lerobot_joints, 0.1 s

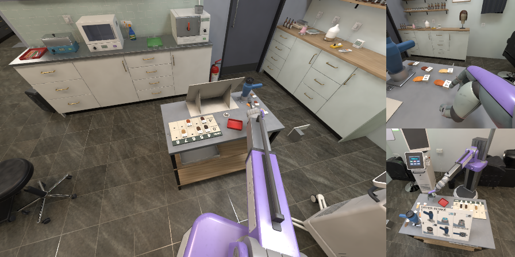R joints -5 80 215 -34 -37 98, 904 38 68, 53 32 -79, 50 -86 -1, 24, tips 15 18 122, 15 77 123, 6 37 87, -9 31 78, -18 33 70. Torso joints 663. Base. Head 20 50. Camera 29 198 818, 60 22 -77, 34 -94 0
{"j1.pos": -5.4, "j2.pos": 79.7, "j3.pos": 215.5, "j4.pos": -33.9, "j5.pos": -37.0, "j6.pos": 98.1, "grip.pos": 25, "thumb_x.pos": 14.9, "thumb_y.pos": 18.1, "thumb_z.pos": 122.2, "index_x.pos": 15.3, "index_y.pos": 76.7, "index_z.pos": 123.0, "middle_x.pos": 6.2, "middle_y.pos": 36.6, "middle_z.pos": 87.0, "ring_x.pos": -8.5, "ring_y.pos": 31.3, "ring_z.pos": 78.3, "little_x.pos": -18.2, "little_y.pos": 32.6, "little_z.pos": 70.1, "t1.pos": 662.6, "forward.pos": 0.0, "left.pos": 0.0, "turn_left.pos": 0.0, "pan.pos": 19.9, "tilt.pos": 50.0}

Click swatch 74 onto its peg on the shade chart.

{"j1.pos": -3.1, "j2.pos": 79.7, "j3.pos": 235.9, "j4.pos": -33.3, "j5.pos": -35.7, "j6.pos": 96.5, "grip.pos": 26, "thumb_x.pos": 15.0, "thumb_y.pos": 17.8, "thumb_z.pos": 122.2, "index_x.pos": 15.2, "index_y.pos": 76.4, "index_z.pos": 123.0, "middle_x.pos": 6.1, "middle_y.pos": 36.6, "middle_z.pos": 86.9, "ring_x.pos": -8.5, "ring_y.pos": 31.2, "ring_z.pos": 77.8, "little_x.pos": -17.9, "little_y.pos": 32.5, "little_z.pos": 70.2, "t1.pos": 662.6, "forward.pos": 0.0, "left.pos": -0.2, "turn_left.pos": 0.0, "pan.pos": 19.9, "tilt.pos": 50.0}
